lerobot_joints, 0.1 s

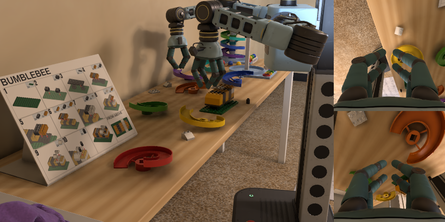R joints 102 36 -102 90 -70 81 25, 491 -115 142, -9 17 -98, -90 -44 1, 9, tips 18 -13 131, 19 12 131, -19 13 131, -19 -13 131. L joints 100 103 -84 130 -80 103 -1, 310 389 190, -1 -2 -100, 87 -50 0, 13, tips 19 14 131, 19 -15 131, -19 -14 131, -19 14 131. Torso joints 569. Base. Camera 188 1657 492, 19 -94 -30, -98 -20 0
{"right_j1.pos": 101.5, "right_j2.pos": 36.5, "right_j3.pos": -101.6, "right_j4.pos": 90.5, "right_j5.pos": -70.5, "right_j6.pos": 80.9, "right_j7.pos": 25.1, "right_grip.pos": 8, "right_thumb_x.pos": 18.5, "right_thumb_y.pos": -12.8, "right_thumb_z.pos": 131.4, "right_index_x.pos": 18.6, "right_index_y.pos": 12.2, "right_index_z.pos": 131.2, "right_middle_x.pos": -18.6, "right_middle_y.pos": 12.6, "right_middle_z.pos": 131.0, "right_ring_x.pos": -18.6, "right_ring_y.pos": -12.5, "right_ring_z.pos": 131.2, "left_j1.pos": 100.0, "left_j2.pos": 102.6, "left_j3.pos": -83.6, "left_j4.pos": 130.5, "left_j5.pos": -80.0, "left_j6.pos": 103.3, "left_j7.pos": -1.0, "left_grip.pos": 12, "left_thumb_x.pos": 18.6, "left_thumb_y.pos": 14.5, "left_thumb_z.pos": 131.1, "left_index_x.pos": 18.6, "left_index_y.pos": -14.7, "left_index_z.pos": 130.9, "left_middle_x.pos": -18.6, "left_middle_y.pos": -14.4, "left_middle_z.pos": 131.3, "left_ring_x.pos": -18.6, "left_ring_y.pos": 14.4, "left_ring_z.pos": 131.1, "t1.pos": 569.3, "forward.pos": 0.0, "left.pos": 0.0, "turn_left.pos": 0.0}

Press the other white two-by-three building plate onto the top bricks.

{"right_j1.pos": 102.7, "right_j2.pos": 35.8, "right_j3.pos": -104.9, "right_j4.pos": 86.2, "right_j5.pos": -70.8, "right_j6.pos": 76.0, "right_j7.pos": 41.0, "right_grip.pos": 8, "right_thumb_x.pos": 18.4, "right_thumb_y.pos": -13.0, "right_thumb_z.pos": 131.5, "right_index_x.pos": 18.6, "right_index_y.pos": 12.2, "right_index_z.pos": 131.3, "right_middle_x.pos": -18.6, "right_middle_y.pos": 12.9, "right_middle_z.pos": 131.2, "right_ring_x.pos": -18.6, "right_ring_y.pos": -12.8, "right_ring_z.pos": 131.5, "left_j1.pos": 100.0, "left_j2.pos": 102.6, "left_j3.pos": -83.6, "left_j4.pos": 130.4, "left_j5.pos": -79.9, "left_j6.pos": 103.4, "left_j7.pos": -1.0, "left_grip.pos": 12, "left_thumb_x.pos": 18.6, "left_thumb_y.pos": 14.5, "left_thumb_z.pos": 131.0, "left_index_x.pos": 18.6, "left_index_y.pos": -15.1, "left_index_z.pos": 130.9, "left_middle_x.pos": -18.6, "left_middle_y.pos": -13.6, "left_middle_z.pos": 131.2, "left_ring_x.pos": -18.6, "left_ring_y.pos": 14.5, "left_ring_z.pos": 131.1, "t1.pos": 568.7, "forward.pos": 0.1, "left.pos": 0.1, "turn_left.pos": 0.0}
